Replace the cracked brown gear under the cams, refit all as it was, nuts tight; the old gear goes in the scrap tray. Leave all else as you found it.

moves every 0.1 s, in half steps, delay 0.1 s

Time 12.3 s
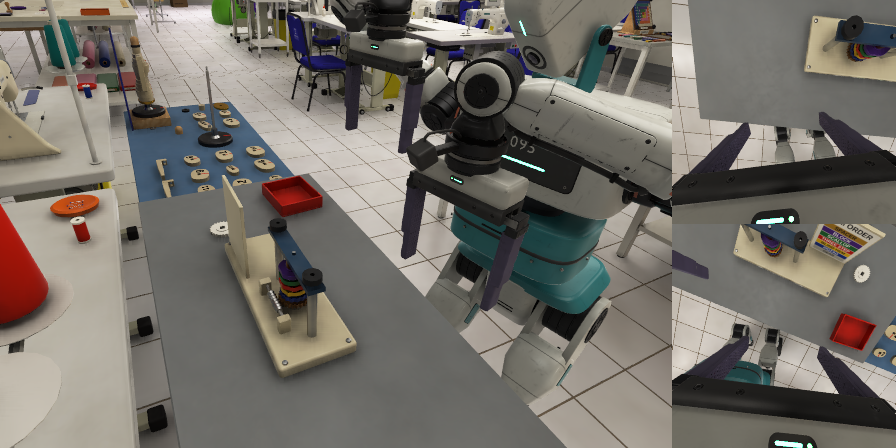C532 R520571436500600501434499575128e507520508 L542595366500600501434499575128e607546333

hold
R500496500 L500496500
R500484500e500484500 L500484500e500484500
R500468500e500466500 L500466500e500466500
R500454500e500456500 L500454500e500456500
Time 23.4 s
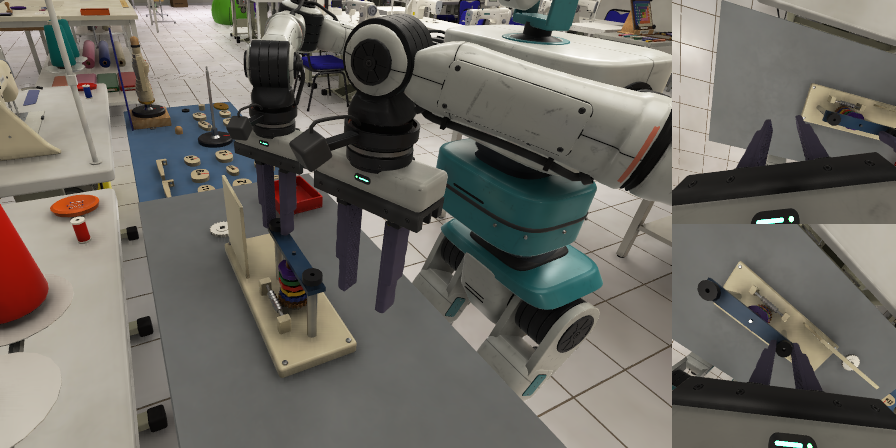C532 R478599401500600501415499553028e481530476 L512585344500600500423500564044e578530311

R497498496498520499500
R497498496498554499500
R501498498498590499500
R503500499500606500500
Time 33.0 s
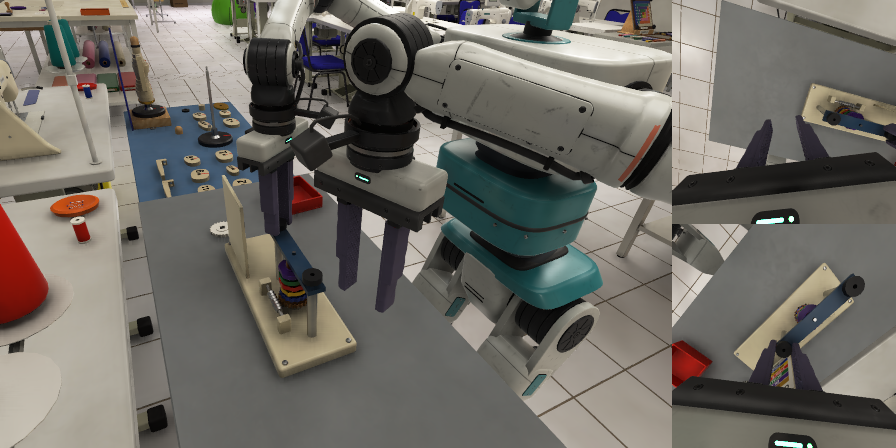C532 R478599401500600500477500403028e487512473 L512585344500600500423500564044e578530311

R496500498499386502500
R496500498499388502500
R497500496499388502500e493518505
R497500496499388502500
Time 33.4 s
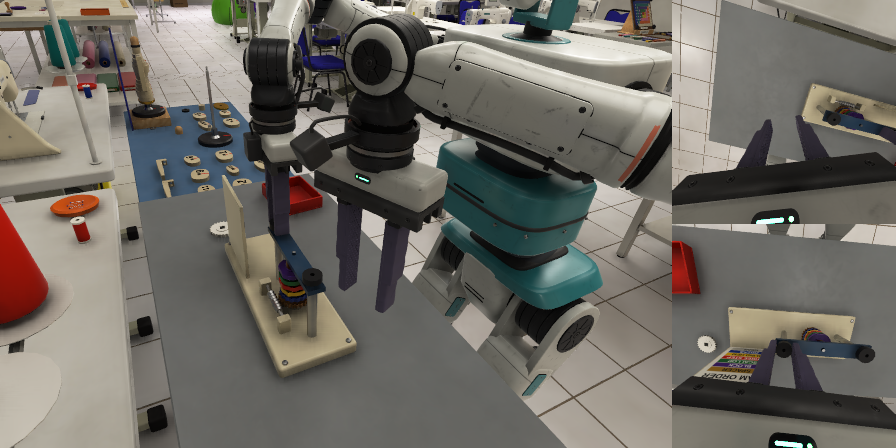C532 R478599401500600501557500418028e485517474 L512585344500600500423500564044e578530311

R497500496499388502500
R497500496499386502500
R498500495499386502500e495514502
R498498495499388502500
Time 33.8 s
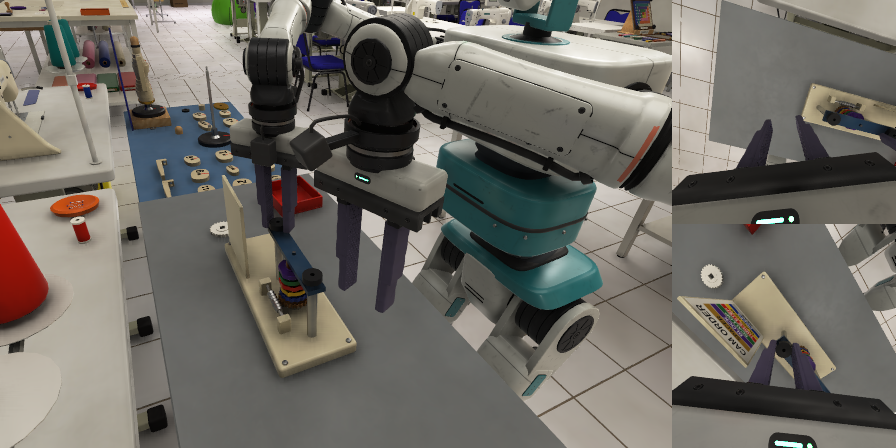C532 R478599401500600501599500487028e483521475 L512585344500600500423500564044e578530311

R498498495497388501500
R500498496497386501500
R500498496497386501500
R500498496497388501500e496512500
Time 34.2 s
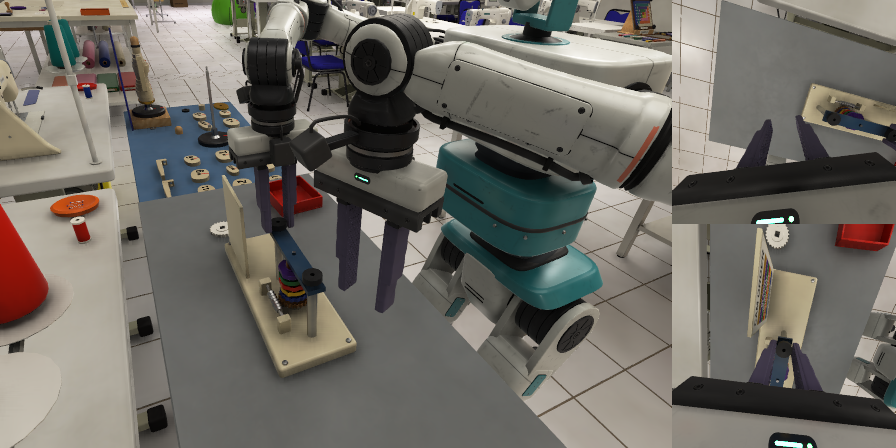C532 R478599401500600501576499565028e482525476 L512585344500600500423500564044e578530311

R500498496497388501500
R500498496497386501500
R502498496497388501500
R502498496497388501500e497508501
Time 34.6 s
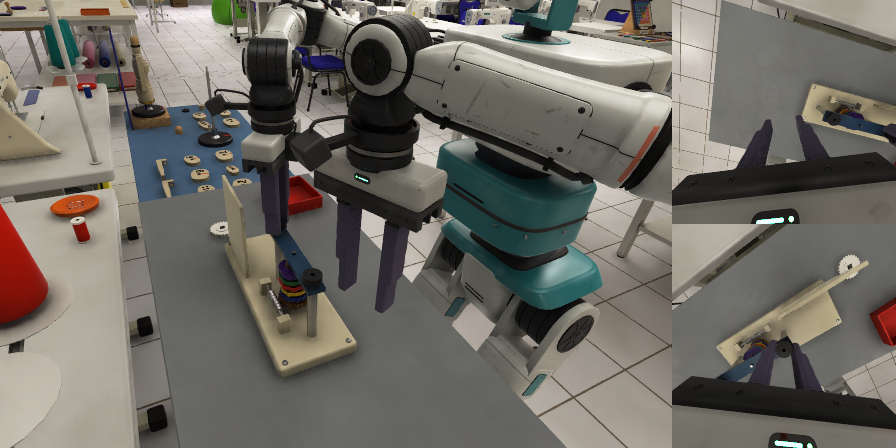C532 R478599401500600501502499600028e481528476 L512585344500600500423500564044e578530311

R502498496498388499500
R501498498498388499500
R501498498497396501500
R501498498498434499500
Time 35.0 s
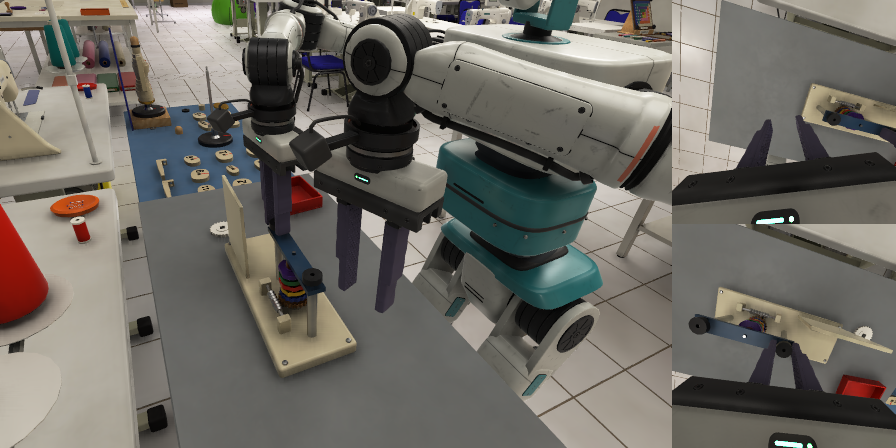C532 R478599401500600501427499569028e480530476 L512585344500600500423500564044e578530311

hold
hold
hold
R500498500498506499511
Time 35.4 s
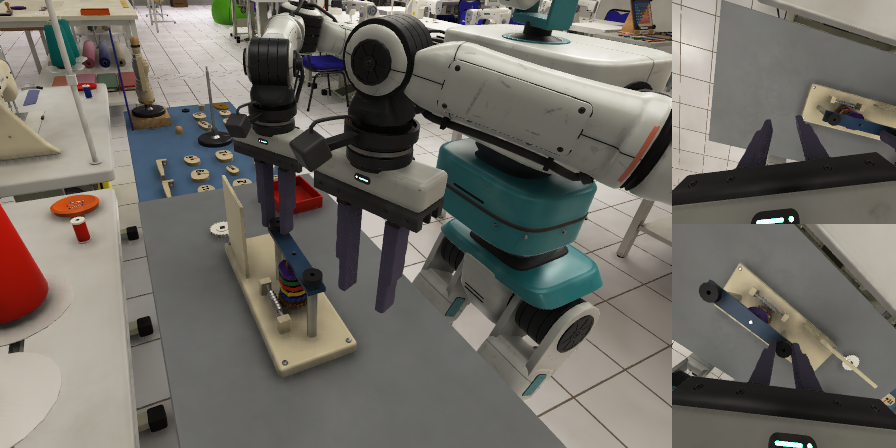C532 R478599401500600501416499554028e480531476 L512585344500600500423500564044e578530311

R500498500498518499500
R500498500498554499500e502490501
R500500500498590499500
R502502501500606500500
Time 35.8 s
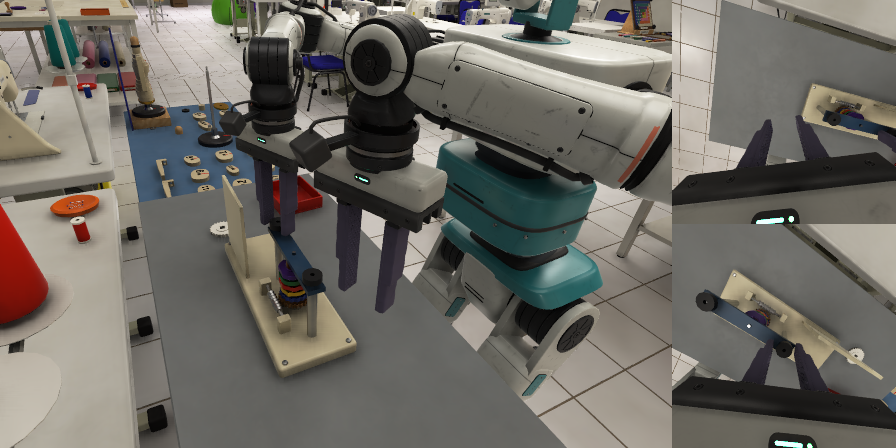C532 R478598401500600500434500575039e481529476 L512585344500600500423500564044e578530311

R500500500501608498500
R500500500499610497500e504484500
R500502500498610499500
R500500500500608500500
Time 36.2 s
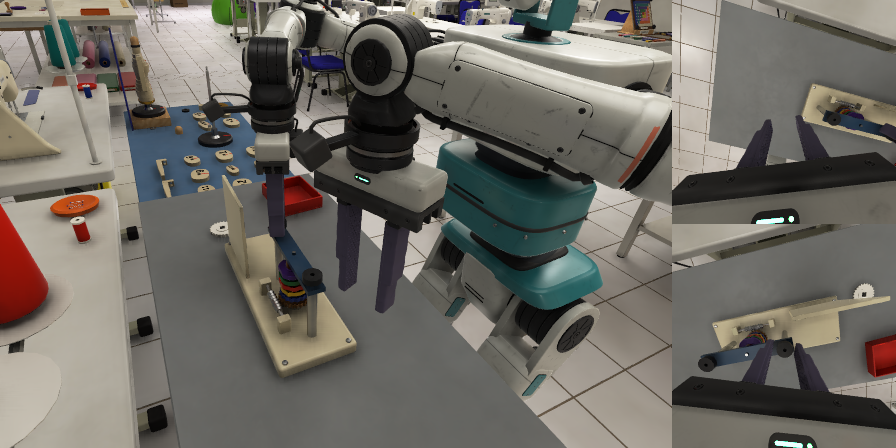C532 R478599401500600500510500599039e481526476 L512585344500600500423500564044e578530311

R500500500501608498500
R500500500500610500500
R500500500500610500500e505482498
R500500500500610500500
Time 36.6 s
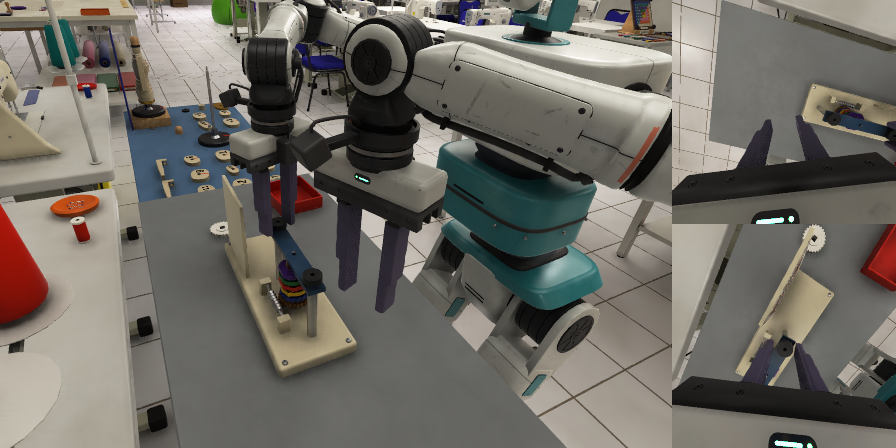C532 R478599401500600500579500561039e482523475 L512585344500600500423500564044e578530311

R500500500500610500500
R500500500498608499500
R500500500498608499500e507480499
R499500502500610500500
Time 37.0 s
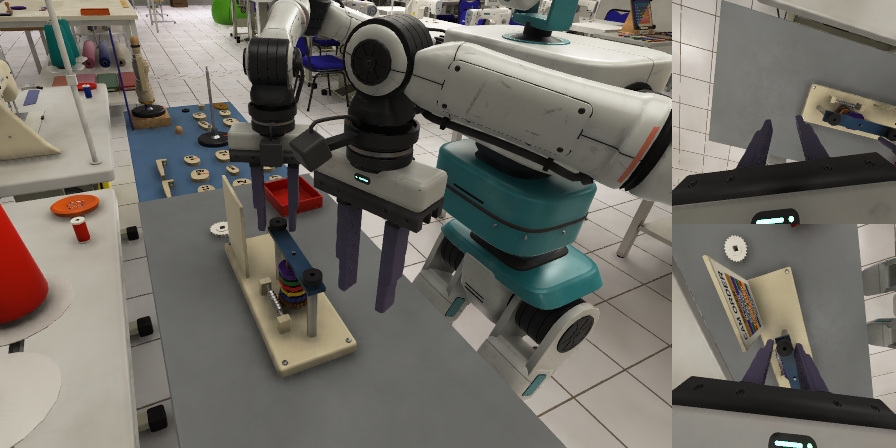C532 R478599401500600500599500483039e484520475 L512585344500600500423500564044e578530311

R500500500500610500500
R500500500500608500500
R500500500500608500500
R500500500498610499500e512476495
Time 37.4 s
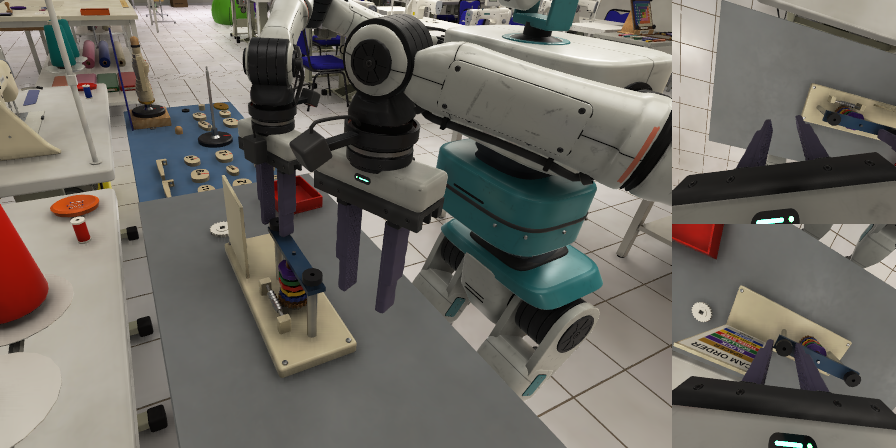C532 R478599401500600500555500417039e485516474 L512585344500600500423500564044e578530311

R500500500498610499500
R500500500501610498500
R500500500501608498500
R500500500500608500500
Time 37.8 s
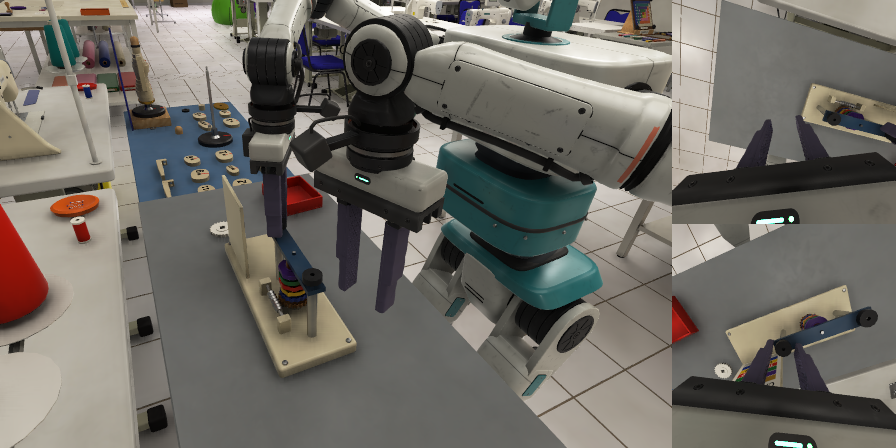C532 R478599401500600500476500403039e488511473 L512585344500600500423500564044e578530311

R502500501500610500500
R500500500500610500500
R500500500500602500461e518474487
R500500500500570500500
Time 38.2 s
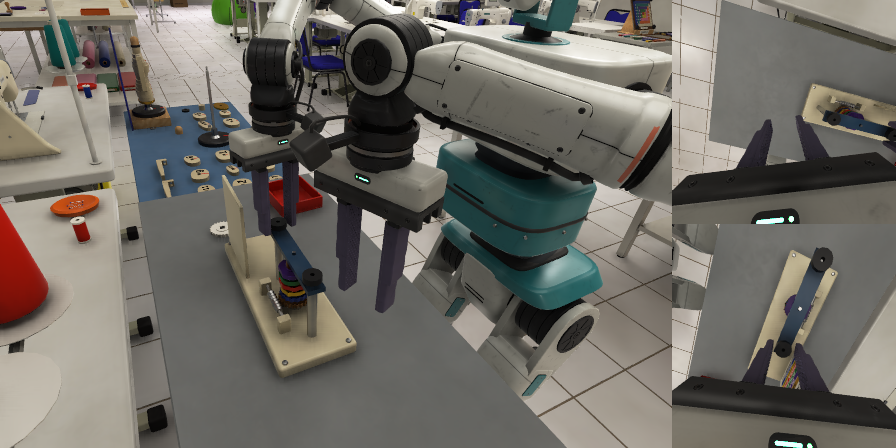C532 R478599401500600500413500451039e491506470 L512585344500600500423500564044e578530311

R500500500500526500500
R500500500501464498500
R498500499500414500500
R498500499500392500500
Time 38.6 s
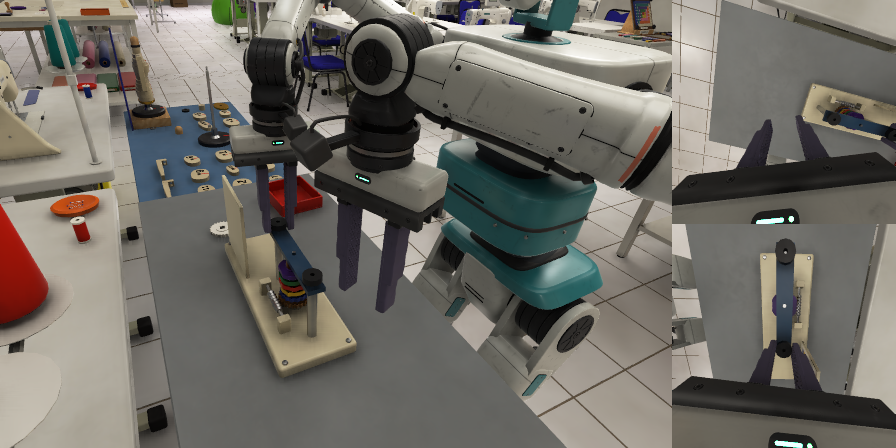C532 R478599401500600501412500452028e490507471 L512585344500600500423500564044e578530311

R498500499499386502500
R496500498499388502500
R496500498500388500500e487522507
R496500498498388499500
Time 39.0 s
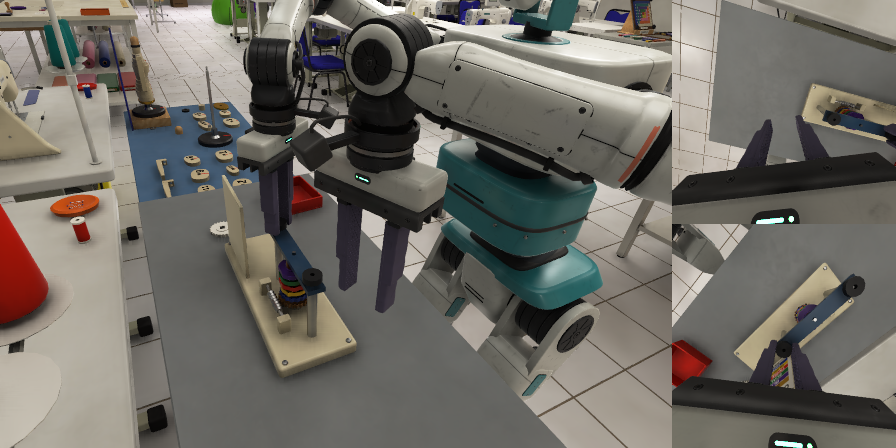C532 R478599401500600501477501403027e487512473 L512585344500600500423500564044e578530311

R496500498498388499500
R497500496499388502500
R497500496499388502500e493516505
R497500496498388499500
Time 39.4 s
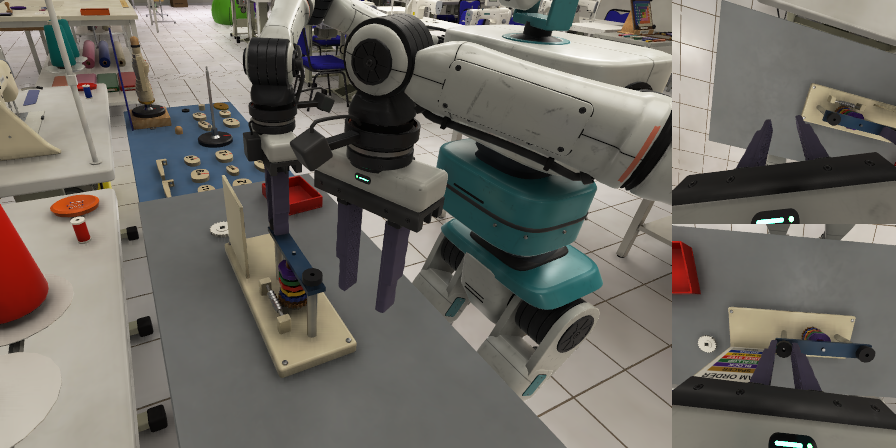C532 R478599401500600501557501418027e485517474 L512585344500600500423500564044e578530311

R497500496497386501500
R497500496497386501500
R497500496500388500500
R497500496499388502500e495512502
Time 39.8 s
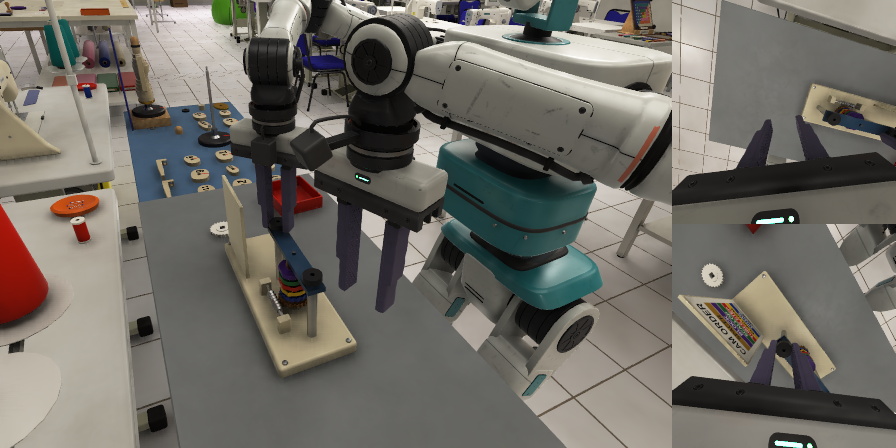C532 R478599401500600501599500488027e483522475 L512585344500600500423500564044e578530311

R499500497497388501500
R500500496498388499500
R500500496500388500500
R500500496497388501500
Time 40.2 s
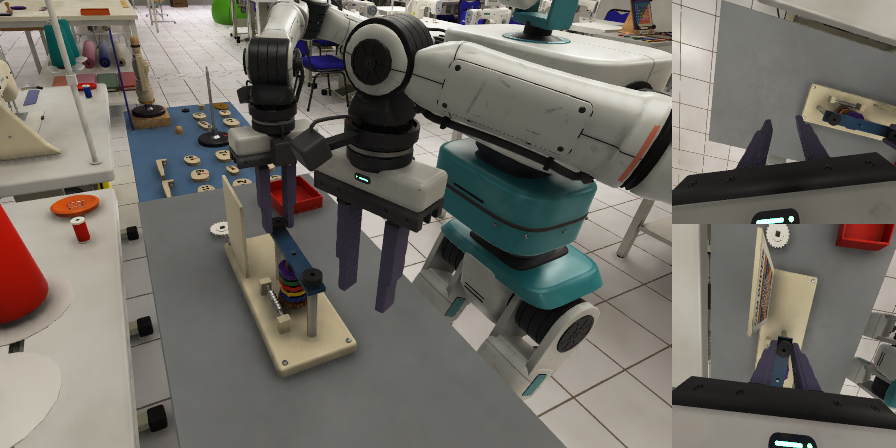C532 R478599401500600501582500557027e482524475 L512585344500600500423500564044e578530311

R499500497498388499500e497510501
R499500497500386500500
R499500497499388502500
R499500497499388502500
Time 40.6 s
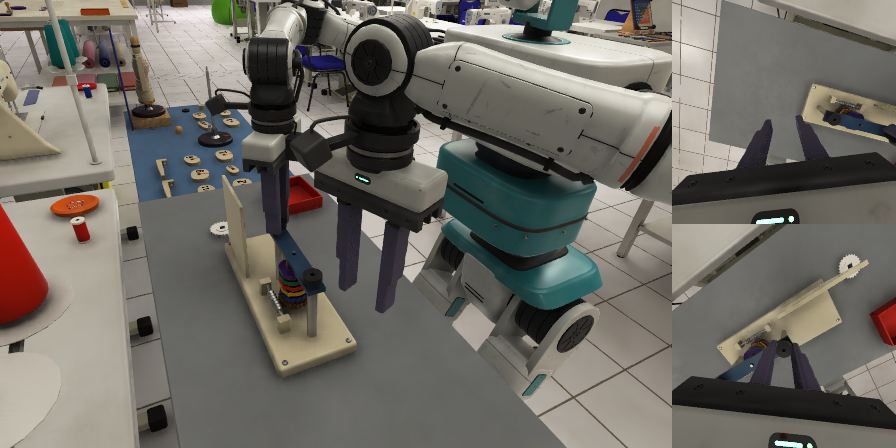C532 R478599401500600501512499599027e481527476 L512585344500600500423500564044e578530311

R499500497500388500500
R499500497500388500500
R499500497499396502500e499504502
R499500497497436501500
